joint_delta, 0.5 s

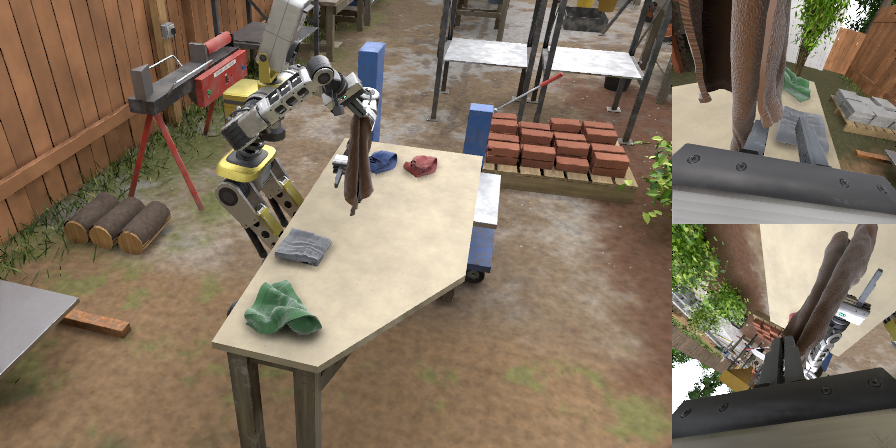R joints 131 66 -91 83 -52 88 -87, 453 -300 1196, 39 59 -71, -76 -24 -61, 4. L joints 81 2 -100 86 127 -1 -46, 395 -269 924, 5 -98 -21, -100 -6 0, 32. Torso joints 324. Base. Camera 831 -1738 1803, -25 79 -56, 95 30 1

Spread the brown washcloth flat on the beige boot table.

R500500500500500500501500 L498505506500498492499500
